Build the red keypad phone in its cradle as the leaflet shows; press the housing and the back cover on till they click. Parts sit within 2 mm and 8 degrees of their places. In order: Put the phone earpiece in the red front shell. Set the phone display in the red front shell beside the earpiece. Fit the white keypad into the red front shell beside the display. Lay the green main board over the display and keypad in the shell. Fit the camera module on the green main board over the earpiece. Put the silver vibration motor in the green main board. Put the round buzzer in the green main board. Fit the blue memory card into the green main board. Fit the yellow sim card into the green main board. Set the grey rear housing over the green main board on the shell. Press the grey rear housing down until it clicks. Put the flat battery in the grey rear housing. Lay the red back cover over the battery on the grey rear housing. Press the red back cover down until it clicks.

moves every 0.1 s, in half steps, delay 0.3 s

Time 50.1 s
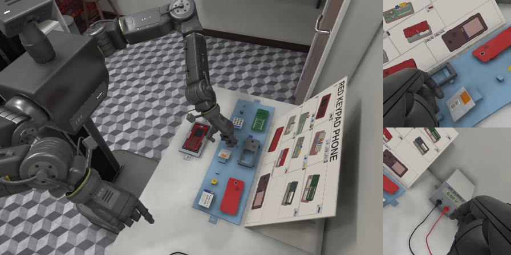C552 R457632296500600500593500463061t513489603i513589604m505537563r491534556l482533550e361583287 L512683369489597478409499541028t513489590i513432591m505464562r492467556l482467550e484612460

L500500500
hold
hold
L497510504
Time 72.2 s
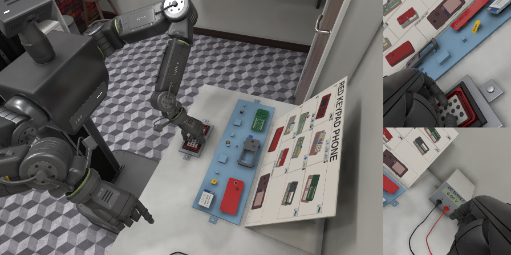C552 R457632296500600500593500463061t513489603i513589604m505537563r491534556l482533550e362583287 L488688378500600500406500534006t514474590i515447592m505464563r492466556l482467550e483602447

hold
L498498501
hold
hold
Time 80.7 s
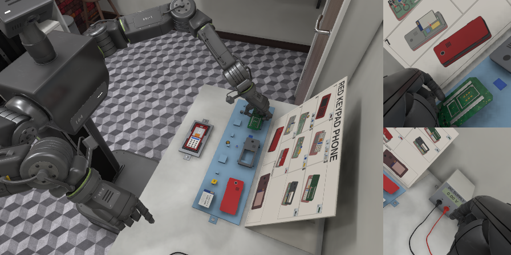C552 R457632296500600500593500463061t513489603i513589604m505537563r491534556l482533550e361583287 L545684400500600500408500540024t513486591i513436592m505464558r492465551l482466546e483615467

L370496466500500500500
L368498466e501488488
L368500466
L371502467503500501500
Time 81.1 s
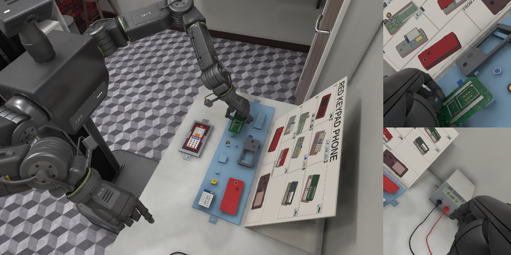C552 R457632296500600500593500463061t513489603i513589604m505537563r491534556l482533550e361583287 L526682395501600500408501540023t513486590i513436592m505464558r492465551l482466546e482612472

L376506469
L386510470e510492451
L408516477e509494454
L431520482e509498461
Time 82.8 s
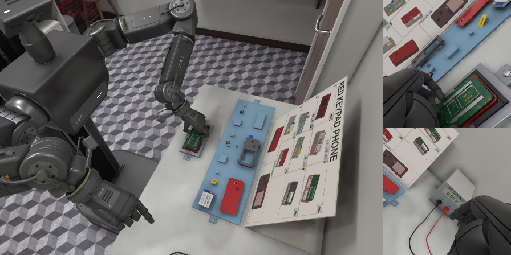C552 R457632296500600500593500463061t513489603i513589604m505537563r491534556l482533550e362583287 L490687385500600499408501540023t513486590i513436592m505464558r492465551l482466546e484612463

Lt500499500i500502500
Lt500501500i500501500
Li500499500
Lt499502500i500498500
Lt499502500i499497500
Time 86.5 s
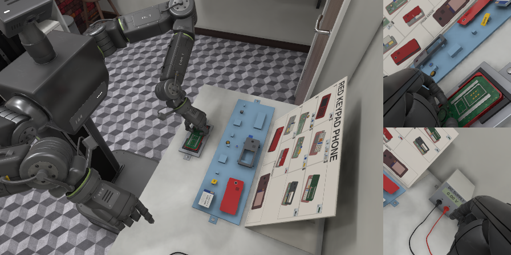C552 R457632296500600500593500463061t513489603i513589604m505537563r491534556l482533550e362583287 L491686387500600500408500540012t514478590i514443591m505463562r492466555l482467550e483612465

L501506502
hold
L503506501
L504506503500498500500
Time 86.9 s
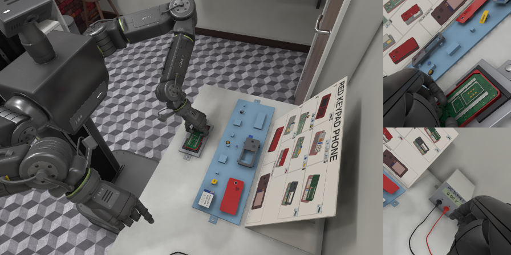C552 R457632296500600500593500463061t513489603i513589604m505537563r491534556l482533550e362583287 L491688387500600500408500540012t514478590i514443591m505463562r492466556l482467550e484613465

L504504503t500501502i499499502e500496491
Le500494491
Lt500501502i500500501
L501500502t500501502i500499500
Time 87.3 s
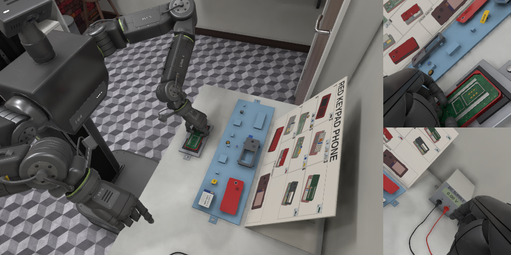C552 R457632296500600500593500463061t513489603i513589604m505537563r491534556l482533550e362583287 L491688387500600500408500539011t514477589i514444591m505463562r492466556l482467550e484613464

L501492502
L501488502
Lt500501502
Lt500501500i500501500
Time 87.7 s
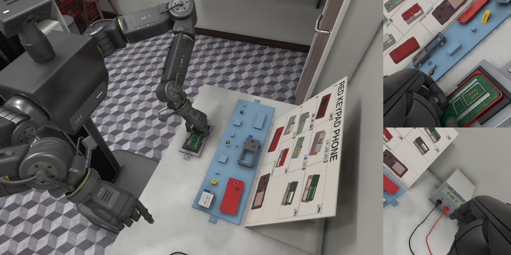C552 R457632296500600500593500463061t513489603i513589604m505537563r491534556l482533550e362583287 L491688387500600500408500539012t514478590i514443592m505463562r492466556l482467550e483612464

Lt500500499
Lt500499499
hold
hold
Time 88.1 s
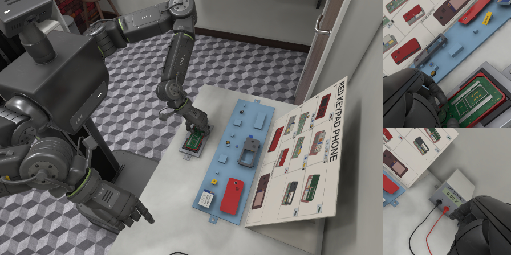C552 R457632296500600500593500463061t513489603i513589604m505537563r491534556l482533550e362583287 L492686387500600500408500539013t514479592i514443592m505463562r492466556l482467550e483611464

L495498503
L493496504
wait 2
L496498502
hold
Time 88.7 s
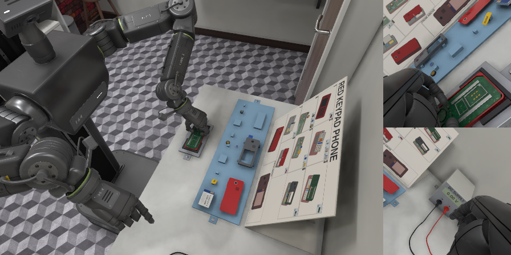C552 R457632296500600500593500463061t513489603i513589604m505537563r491534556l482533550e362583287 L491686387500600500408500539012t514478591i514443592m505463562r492466556l482467550e483611464

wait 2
L498506501
L498512501
L498514501
L499514503
L501508502
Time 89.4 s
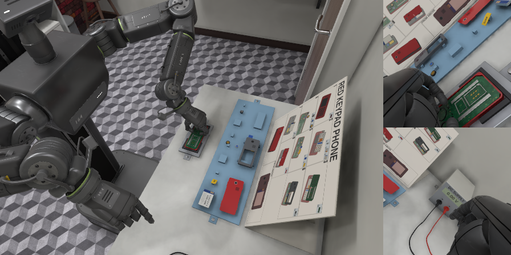C552 R457632296500600500593500463061t513489603i513589604m505537563r491534556l482533550e362583287 L491686387500600500408500539012t514478591i514443592m505463562r492466556l482467550e483611464

hold
L503504501502498499500
L504504500
Li500499500
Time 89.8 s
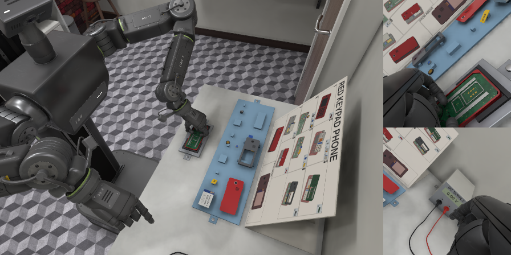C552 R457632296500600500593500463061t513489603i513589604m505537563r491534556l482533550e362583287 L491688387500600500408500539012t514478590i514443592m505463562r492466556l482467550e484612464

L503504501500498500500
hold
L501500502
L501494502t499502501
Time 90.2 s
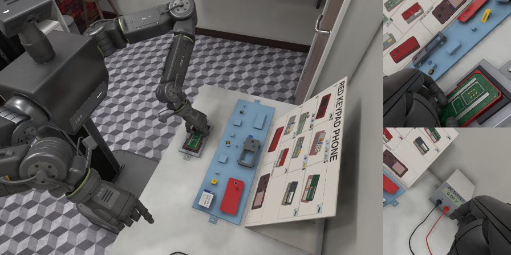C552 R457632296500600500593500463061t513489603i513589604m505537563r491534556l482533550e362583287 L491688387500600500408500538011t515477590i514444591m505463562r492466556l482467550e484612463

L501486502
Li499499501
L499488503
Lt500499500i500501500
hold
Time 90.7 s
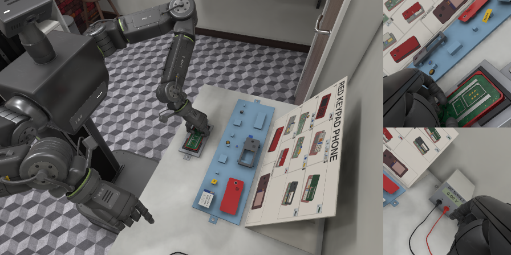C552 R457632296500600500593500463061t513489603i513589604m505537563r491534556l482533550e362583287 L492688387500600500407500538012t514478591i514443591m505463562r492466556l482467550e484612463

hold
hold
L508484507i500502499
L522472515t501498499i501503499m500500498r500500498l500500498
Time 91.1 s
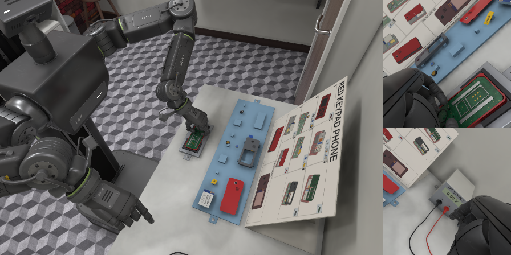C552 R457632296500600500593500463061t513489603i513589604m505537563r491534556l482533550e362583287 L492686387500600500407500538012t514478591i514444592m505463562r492466556l482467550e483611464

L551468532t500499500i500501500m500500501r500499500l501500500
L578476549500502500500t500498499i500502499m500500499r500500499l500500499e481486558
L599486562t501500500i499499500m500500501r500500501l500500501e479494566
L609492568e478498564
L614496573t500501501i500499501e480506556
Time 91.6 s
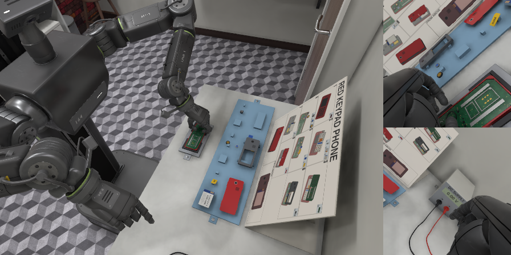C552 R457632296500600500593500463061t513489603i513589604m505537563r491534556l482533550e362583287 L495683388500600500407500538010t514477590i515446591m505463561r492466555l482467549e482610467

L616498572499502498500e482516551
L613502571e486526542
L609508568
L593520559
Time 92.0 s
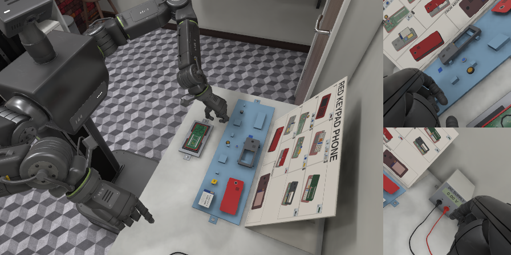C552 R457632296500600500593500463061t513489603i513589604m505537563r491534556l482533550e362583287 L512682398499600500408499539010t515477590i514445591m505463562r492466555l482467550e479609477

L573528547
L543524529
L522514515
hold
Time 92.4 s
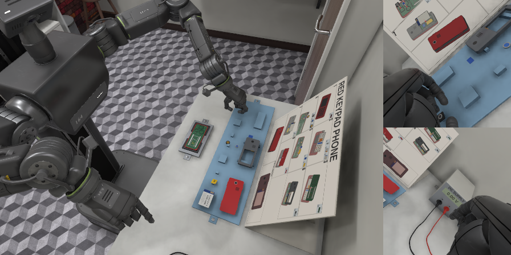C552 R457632296500600500593500463061t513489603i513589604m505537563r491534556l482533550e361583287 L529683409500600500408500539010t514477591i515445592m505463562r492466555l482467550e477613483

hold
hold
hold
hold
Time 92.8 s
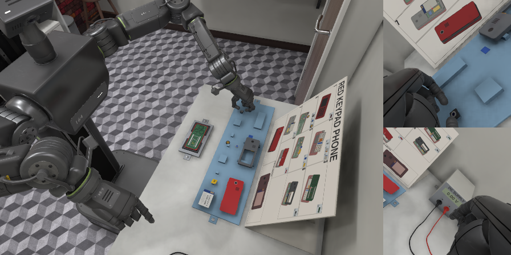C552 R457632296500600500593500463061t513489603i513589604m505537563r491534556l482533550e361583287 L535686413500600500408500539010t514477591i515445592m505463562r492466555l482467550e477615483

hold
L497500499
hold
hold
L497498499
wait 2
L498504501
L498510501
L498514501
L498514501
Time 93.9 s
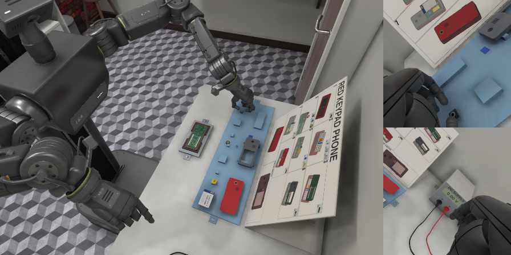C552 R457632296500600500593500463061t513489603i513589604m505537563r491534556l482533550e361583287 L535686412500600500408500539010t514477591i515445592m505463562r492466555l482467550e477615483

hold
hold
hold
L498500501
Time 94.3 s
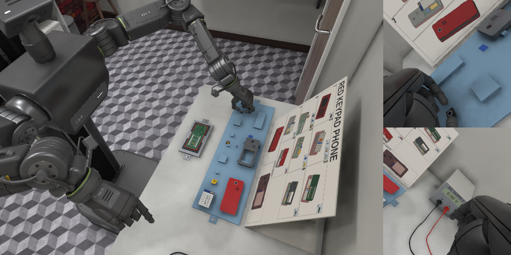C552 R457632296500600500593500463061t513489603i513589604m505537563r491534556l482533550e361583287 L535688412500600500408500539010t514477591i515445592m505463562r492466555l482467550e478616483

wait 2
Lt500495500i500505500
hold
Li500505500
Li501505500
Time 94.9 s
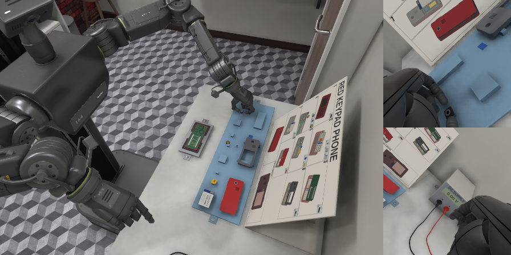C552 R457632296500600500593500463061t513489603i513589604m505537563r491534556l482533550e361583287 L535689412500600500408500539010t514477591i515445592m505463562r492466555l482467550e478616482

Lt500499500i501505500
Lt500503499i500501499
Lt500500498i500501498m500500499r500500499l500500499
Lm500500498r500500498l500500498
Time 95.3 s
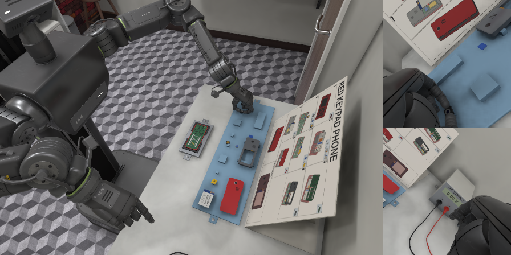C552 R457632296500600500593500463061t513489603i513589604m505537563r491534556l482533550e361583287 L535689412500600500408500539002t514472591i515451592m505463562r492466555l482467550e478616482

Lt500498499i500503499m500500497
Lr500500498l500500498
Li500502500m500500498
Lr500499498
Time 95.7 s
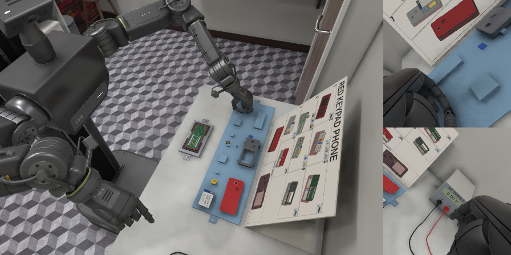C552 R457632296500600500593500463061t513489603i513589604m505537563r491534556l482533550e361583287 L535689412500600500408500539003t514473590i515452591m505463561r492466554l482467549e478616482

hold
Lt500497500
L498496501
L498484501
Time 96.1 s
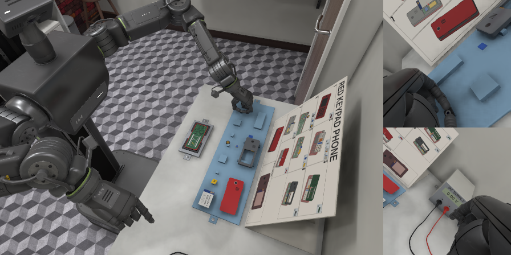C552 R457632296500600500593500463061t513489603i513589604m505537563r491534556l482533550e361583287 L535689412500600500408500539002t514473590i516453591m505463558r492466552l482467547e478616482

L492470498
L467462486
L437462472
L407472459e496480502
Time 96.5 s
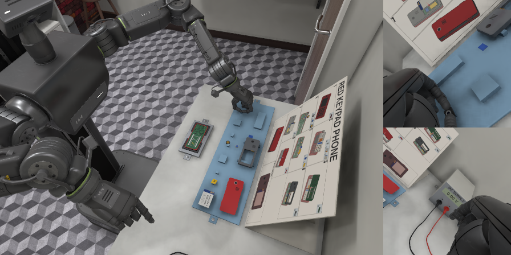C552 R457632296500600500593500463061t513489603i513589604m505537563r491534556l482533550e361583287 L535688412500600500408500539002t514473591i516453591m505463558r492465552l482467547e478616483

L388482452
L378492447500502500500
L373498446
L378504447
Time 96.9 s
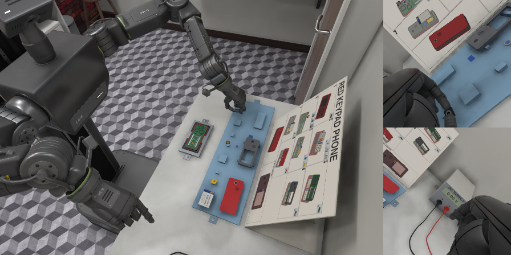C552 R457632296500600500593500463061t513489603i513589604m505537563r491534556l482533550e361583287 L525683408500600500408501539002t514473591i516453591m505463558r492465552l482467547e477614484

L385508451e519498456
L408516461
L433522473
L460520485t501497498i500502500
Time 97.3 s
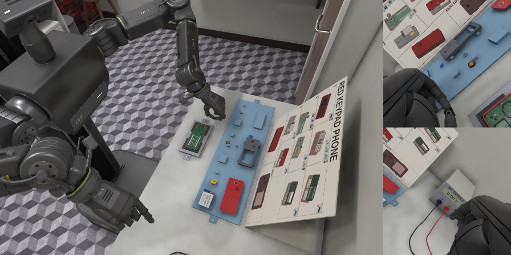C552 R457632296500600500593500463061t513489603i513589604m505537563r491534556l482533550e362583287 L506682399501600500408501540002t514473591i516453591m505463558r492465552l482467547e478613481

hold
L493504499
hold
hold
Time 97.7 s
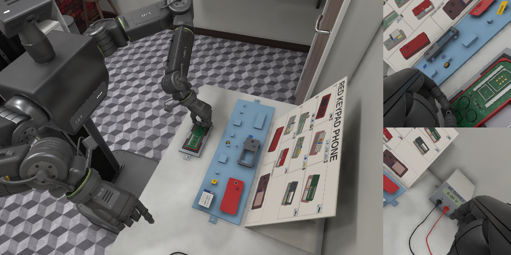C552 R457632296500600500593500463061t513489603i513589604m505537563r491534556l482533550e362583287 L495685395501600500408501540002t514473591i516453592m505463558r492465552l482467547e481614475

hold
hold
hold
L501500502
hold
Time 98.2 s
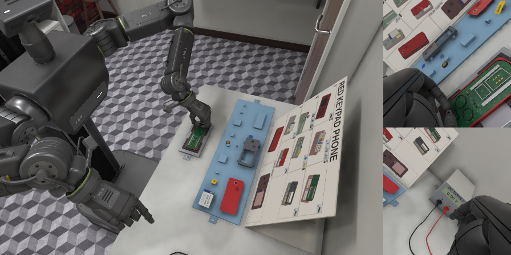C552 R457632296500600500593500463061t513489603i513589604m505537563r491534556l482533550e362583287 L495686394500600500408500540002t514473591i515453592m505463558r492465552l482467547e481614475

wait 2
L499502503
L497504504
L497506504
L497506504
L499506503
hold
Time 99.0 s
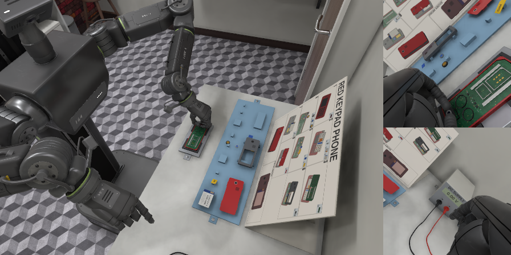C552 R457632296500600500593500463061t513489603i513589604m505537563r491534556l482533550e362583287 L495686395500600500408500540002t514473591i515453592m505463558r492465552l482467547e481614475

hold
hold
L498498501
hold
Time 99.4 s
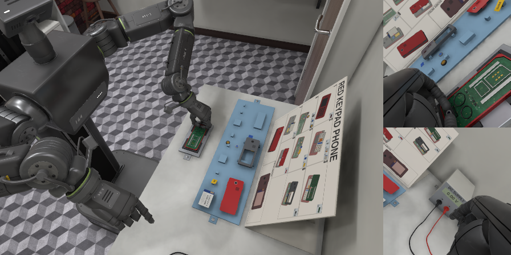C552 R457632296500600500593500463061t513489603i513589604m505537563r491534556l482533550e362583287 L495687395500600500408500540002t514473591i515453592m505463558r492465552l482467547e481615475

hold
Lt500498499
Lt500499500i500501500
Lt500501500i500499500
Lt500501500i500498500
Lt500502500i500497500
Lt500504500i499495500m500500501r500500501
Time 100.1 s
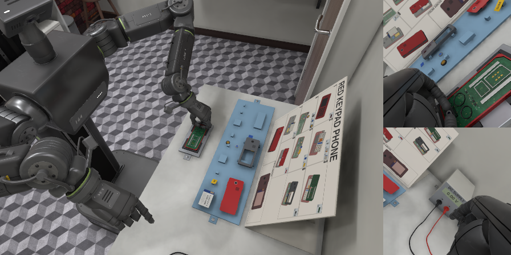C552 R457632296500600500593500463061t513489603i513589604m505537563r491534556l482533550e362583287 L495687395500600500408500540002t514473591i515453592m505463558r492465552l482467547e481615475

Lt500502500i499495500m500500502r500500502l500500501
Lt501500500m500500503r500501502
L498498501r500501502l500500501
L498492501t500499500m500500502r500500502l500500501
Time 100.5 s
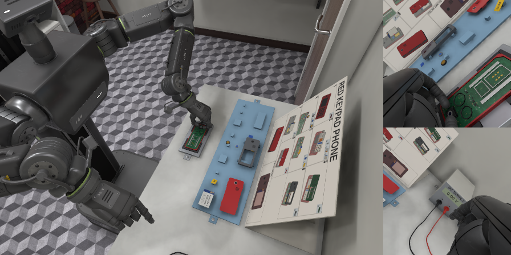C552 R457632296500600500593500463061t513489603i513589604m505537563r491534556l482533550e362583287 L495687395500600500408500540007t514476591i515449592m505463559r492465552l482467547e481615475

L498484501l500500501
Ll501500502
hold
hold
